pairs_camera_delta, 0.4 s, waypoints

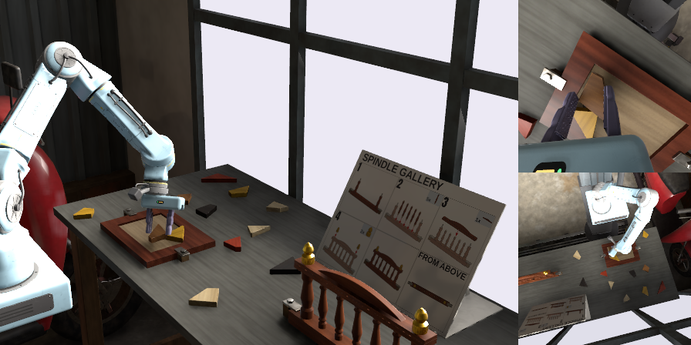R -276 145 1783, -8 100 -6, -98 -6 17, 40. Base. Camera 842, -1 -93 -36

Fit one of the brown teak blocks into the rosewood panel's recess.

position x=+1 y=+3 z=-4 rotation rx=+0.3 ry=+3.7 rz=+1.4 grip=-7 | base forward=+0 left=+0 turn_left=+0.0
